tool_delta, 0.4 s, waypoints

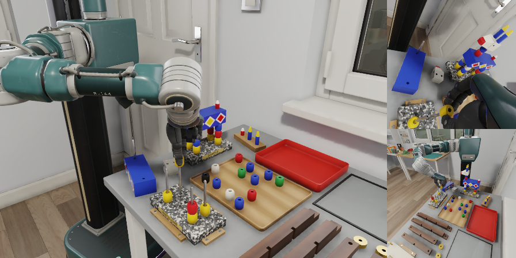R -36 329 577, 1 100 0, -1 0 100, 13, tips 15 33 124, 24 62 125, 6 60 125, -10 43 56, -22 42 51. Camera 457, 0 41 91, 100 1 0

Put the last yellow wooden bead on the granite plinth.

R501499560500500500487t500509497i499493498m500496498r500500500l501500501
